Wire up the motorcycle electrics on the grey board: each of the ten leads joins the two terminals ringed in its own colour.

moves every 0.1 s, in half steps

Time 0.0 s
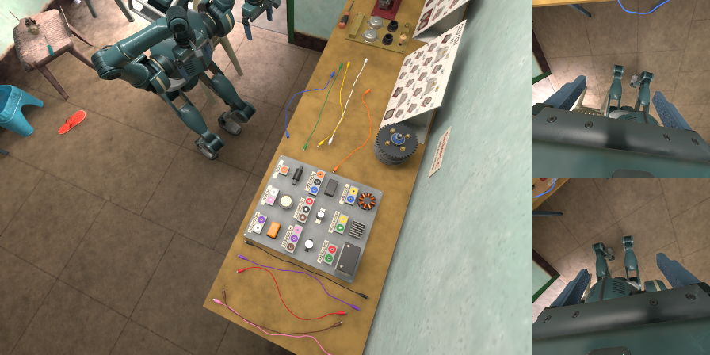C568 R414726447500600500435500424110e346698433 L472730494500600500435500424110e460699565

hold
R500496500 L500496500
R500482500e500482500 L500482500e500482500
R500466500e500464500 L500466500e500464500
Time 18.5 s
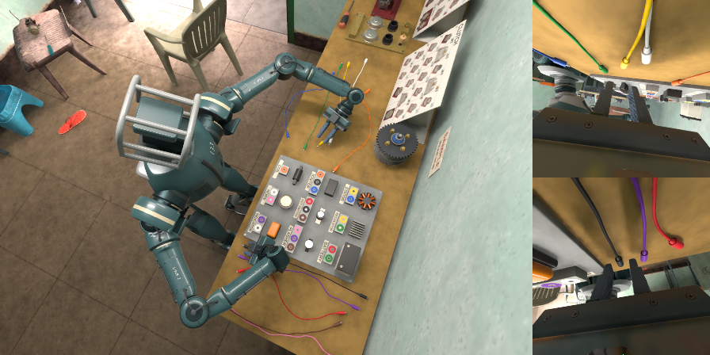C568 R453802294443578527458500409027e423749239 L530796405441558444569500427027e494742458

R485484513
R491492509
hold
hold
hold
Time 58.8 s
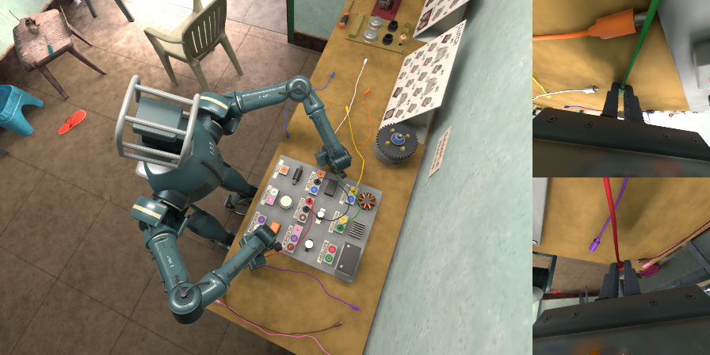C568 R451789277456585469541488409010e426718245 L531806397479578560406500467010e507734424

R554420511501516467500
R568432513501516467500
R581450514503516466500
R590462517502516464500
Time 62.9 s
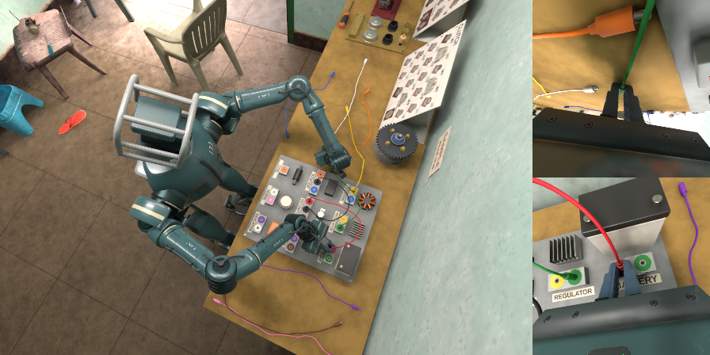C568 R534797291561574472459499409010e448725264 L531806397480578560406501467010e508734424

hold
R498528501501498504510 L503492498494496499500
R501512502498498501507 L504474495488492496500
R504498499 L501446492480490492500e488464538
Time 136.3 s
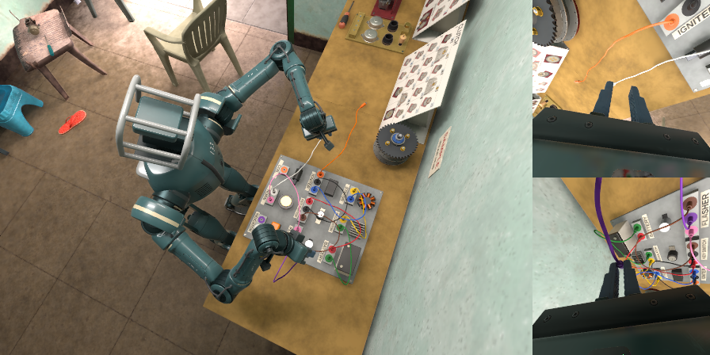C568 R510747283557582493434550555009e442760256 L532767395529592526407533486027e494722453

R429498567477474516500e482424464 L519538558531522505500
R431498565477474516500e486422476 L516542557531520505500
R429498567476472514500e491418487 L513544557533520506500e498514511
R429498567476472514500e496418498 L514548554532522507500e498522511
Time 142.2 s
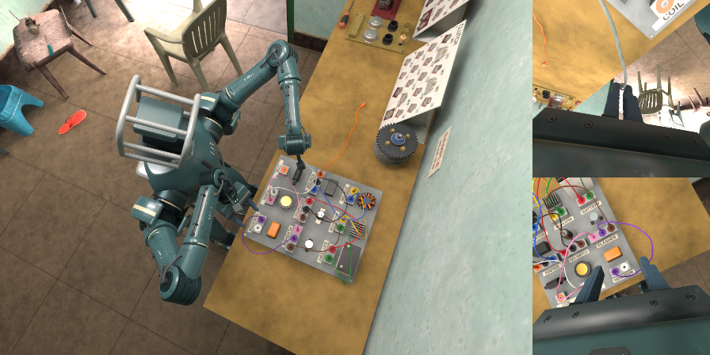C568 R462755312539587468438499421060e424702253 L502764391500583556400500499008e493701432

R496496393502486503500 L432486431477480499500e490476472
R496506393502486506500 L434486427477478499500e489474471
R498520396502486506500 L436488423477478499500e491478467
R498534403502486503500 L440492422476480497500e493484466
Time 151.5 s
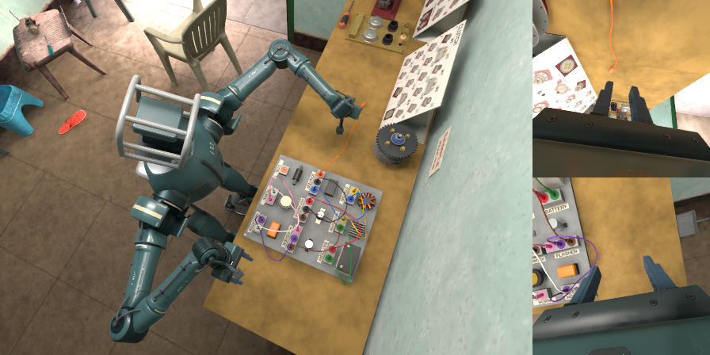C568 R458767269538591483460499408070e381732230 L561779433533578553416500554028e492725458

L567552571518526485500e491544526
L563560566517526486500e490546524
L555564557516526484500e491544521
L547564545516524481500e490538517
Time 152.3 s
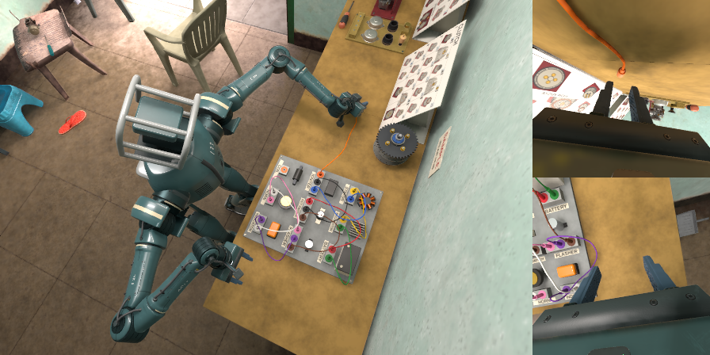C568 R457767270538591482460499408070e382733230 L580800453563558552437500577028e488741465

L500500497
hold
L500502500
L503512498
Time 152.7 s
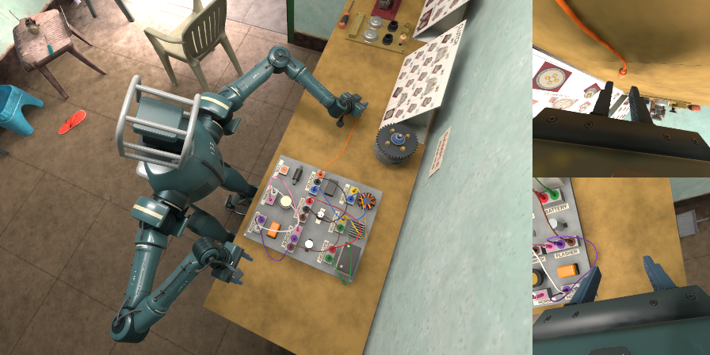C568 R458767269538591482460499408070e382733230 L580800453563558552437500578028e488741465

L505526497500502500500
L505530497
L503524498
L500514500
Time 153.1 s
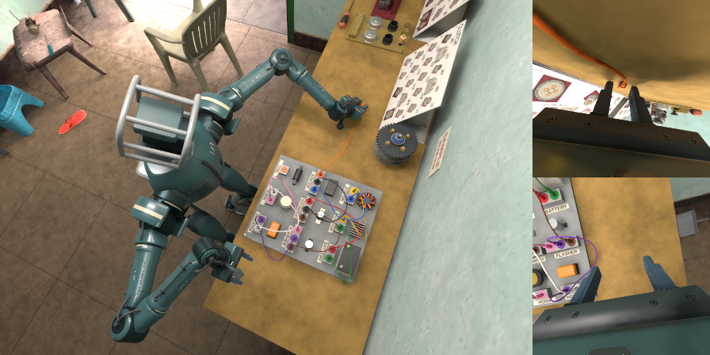C568 R458767269538591482460499408070e382732230 L581805452564558551438500578028e490742463

hold
hold
L500502500500500500473
hold
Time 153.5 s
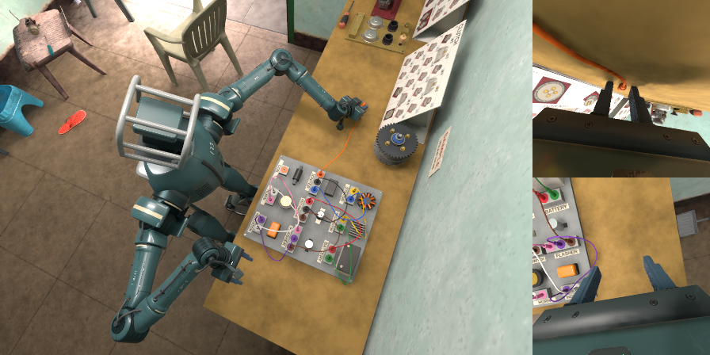C568 R457767269538591482460499408070e382732230 L581806452564557551438500578027e490742463

hold
hold
hold
hold
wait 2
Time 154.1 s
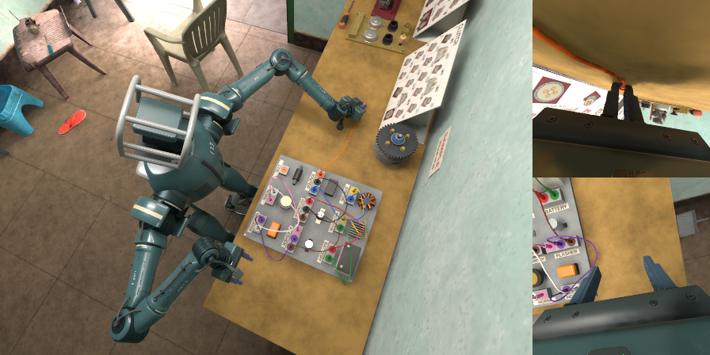C568 R457767269538591482460499408070e382733230 L581806452564557551438500578010e490743463

L498488497495496506500e499486498
L494470495489494512500
L489442491485492518500
L482426488481488521500
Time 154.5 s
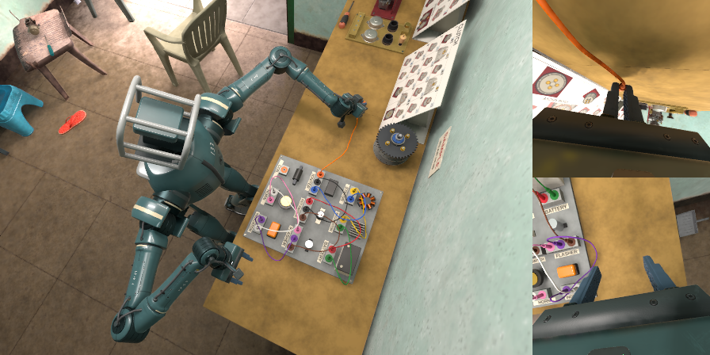C568 R458767269538591482460499408070e382733230 L580802452559564550435500576009e489739464

L475414478479488522500
L467412470481488521500
L452420460481488521500
L440432449481488521500
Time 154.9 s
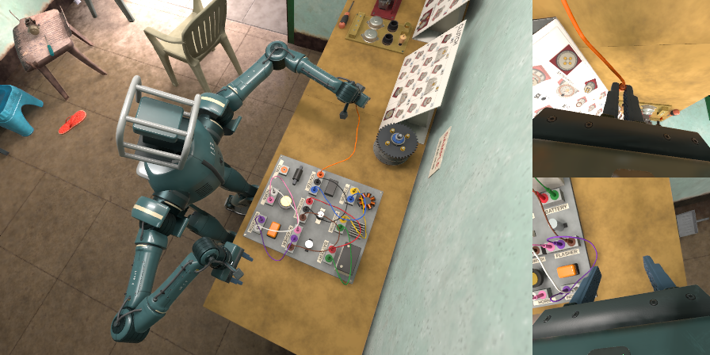C568 R458767269538591482460499408070e382733230 L572781445541580543428500569009e488734465

L430452442479488519500e496478501
L425468435478488521500e497480500
L421482433478488521500e499486498
L419492430477488519500
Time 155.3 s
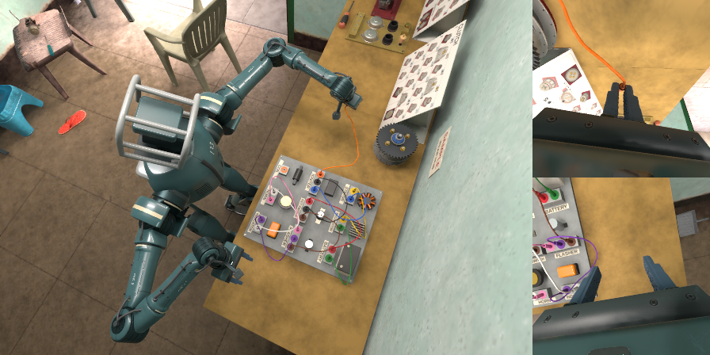C568 R457767269538591482460499408070e382732230 L556773431526591532422500563009e487730465

L419494430477486519500
L417494431477486519500
L416494429475488517500
L419494430475488517500
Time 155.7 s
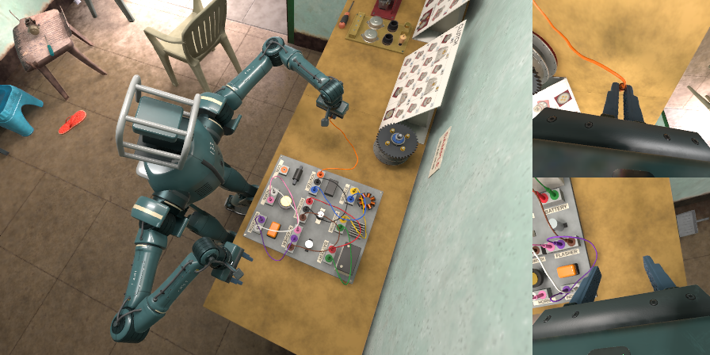C568 R458767269538591482460499408070e382732230 L538771416511598516417500555009e486730466

L419494430475486517500e497496502
L419496430474486516500e493494505
L419494430473486514500
L418494428473486514500
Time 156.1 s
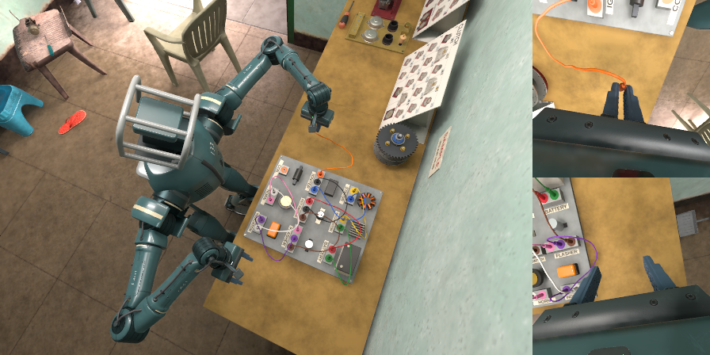C568 R457767269538591482460499408070e382732230 L523770403501600501412500548009e485729467

L418496428473488514500
L418498428473488514500
L419506430473486514500
L423522432472486512500
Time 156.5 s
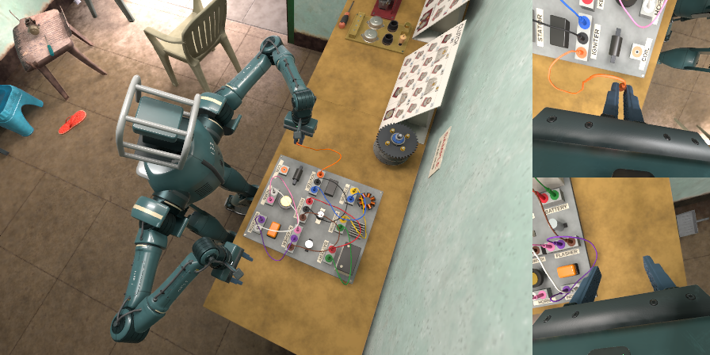C568 R457767269538591482460499408070e382732230 L503769386492597479408501539009e484730467

L432548438472486512500e490518514
L446572450471486511500e482526523
L465584468471486511500
L483584483471486511500
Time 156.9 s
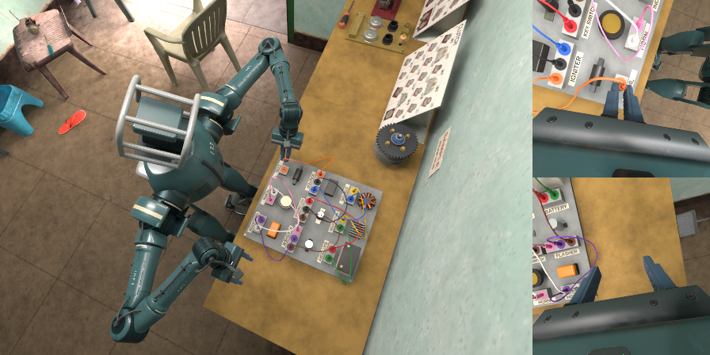C568 R457767269538591482460499408070e382732230 L491782375487590458405500530009e481736471

L495568493474488508500
L499546498481492504500
L500524500490496502500
L500508500496498501500
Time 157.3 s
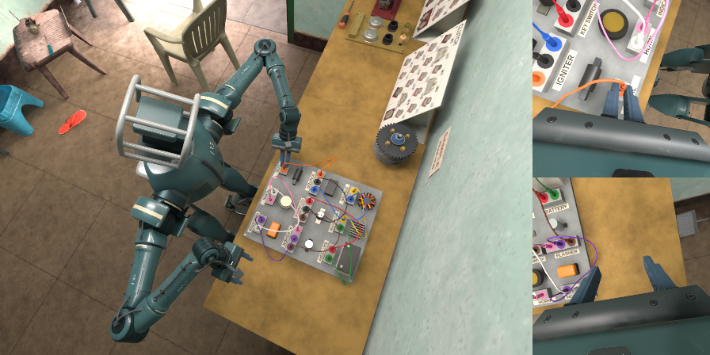C568 R457767269538591482460499408070e382732230 L490792374486583445403500525010e475741476

hold
hold
L500508503498500501500
L498516504497500502500
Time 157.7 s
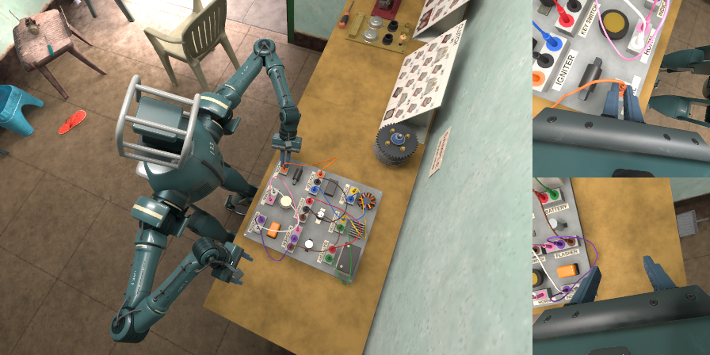C568 R457767269538591482460499408070e382732230 L490793375486582444403500524010e475742477

L500518503
L501516502
L500516500
L500520500502500499500
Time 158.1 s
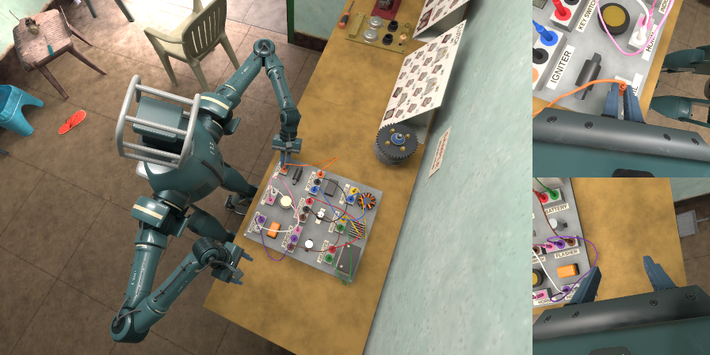C568 R457767269538591482460499408070e382732230 L490797375486581443403500524010e474742477

L501528502504500499500
L501532502509500499500
L500526503
hold
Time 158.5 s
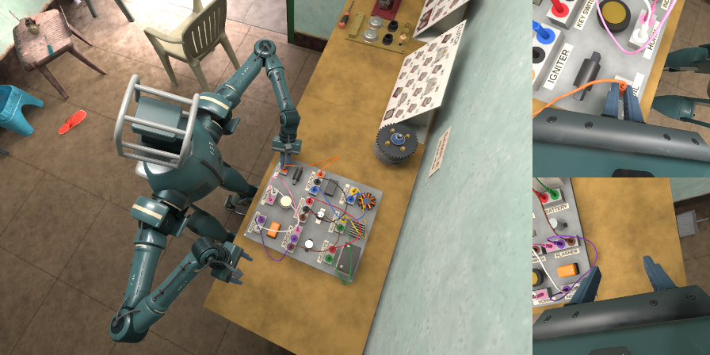C568 R457767269539591482460499408070e382732230 L490798375487581443403501524009e475742476

L501526504
hold
L501524504506500501510
L501516502504500502508
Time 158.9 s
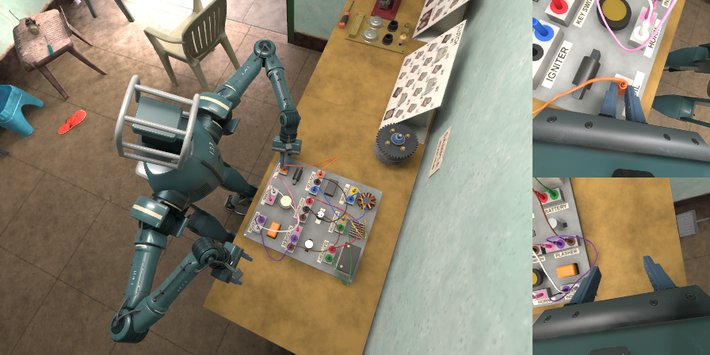C568 R457767269538591482460499408070e382732230 L490800375486581443403500524017e475743477

L499500496500500500500
L499496496500500500500
L499494496
L502494499
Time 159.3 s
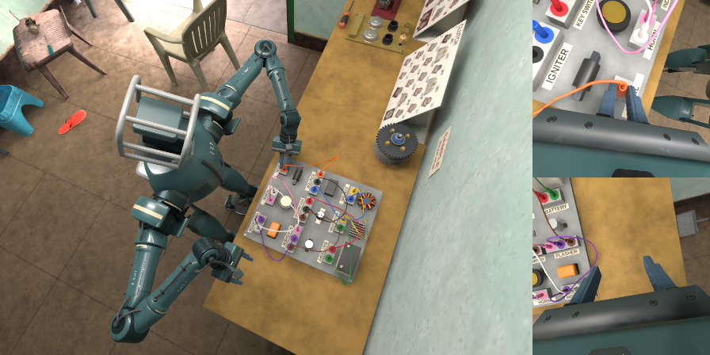C568 R457767269538591482460499408070e382732230 L490799374486581443403499524017e475743476

L501492502
L501484509508500497500
L503474515517500496500
L505456521523500494500
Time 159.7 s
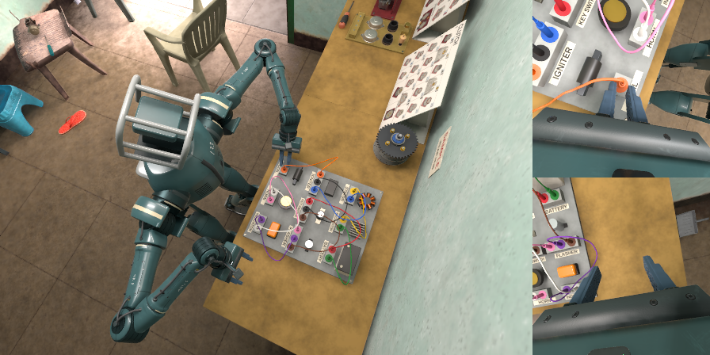C568 R457767269538591482460499408070e382732230 L491795376487585448403500524017e475742476

L504438524527500493500
L502422520530500494500
L504412517530500494500e533454470
L513410518529500492500e530446467
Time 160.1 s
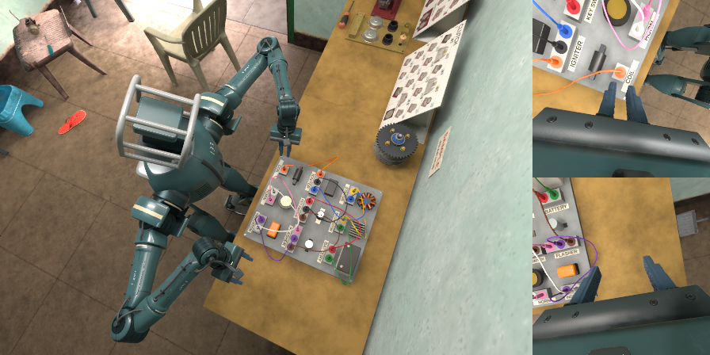C568 R458767269538591482460499408070e382732230 L492777381493595469403500524017e480735472

L523418526529500492540
L540440540530502494540
L556462551530502494540
L559482556530500494540
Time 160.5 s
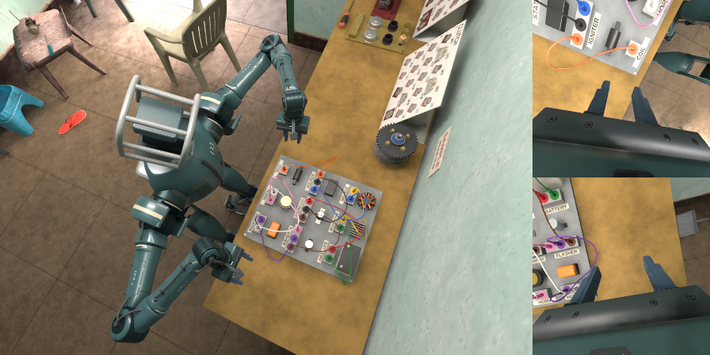C568 R458767269538591482460499408070e382732230 L502765390497600491403500524042e485727467

L556494551529500492533
L542502539524500493500
L527504525520500493500
L515504514512500496500
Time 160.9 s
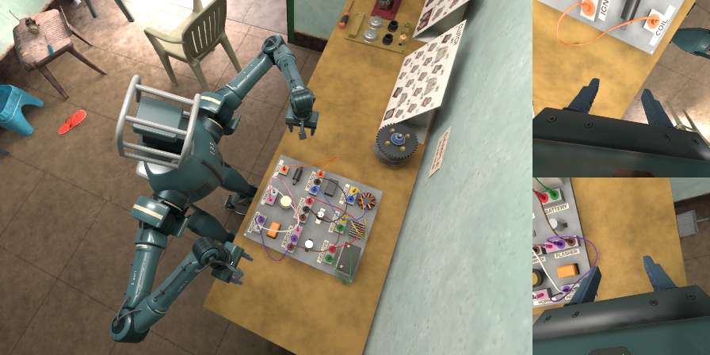C568 R458767269538591482460499408070e382732230 L509765398502600507403500524070e486726464

hold
hold
hold
hold
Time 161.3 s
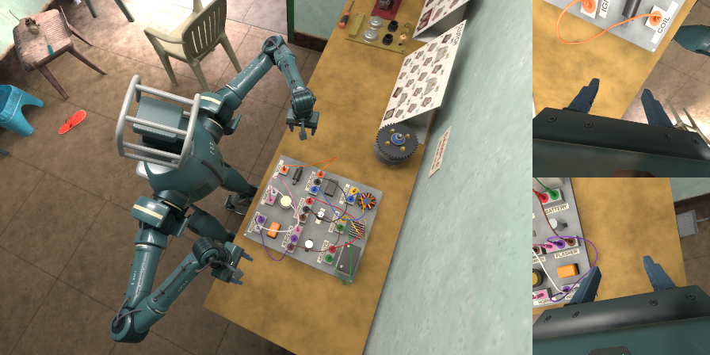C568 R457767269538591482460499408070e382732230 L510765398502600508403500524070e487726464

hold
hold
hold
hold
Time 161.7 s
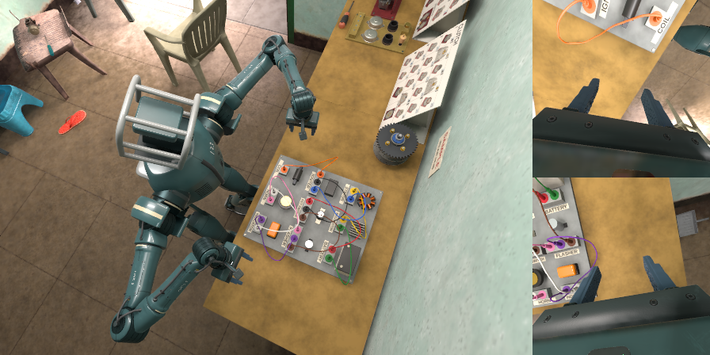C568 R457767269538591482460499408070e382732230 L510765398502600508403500524070e487726464

done
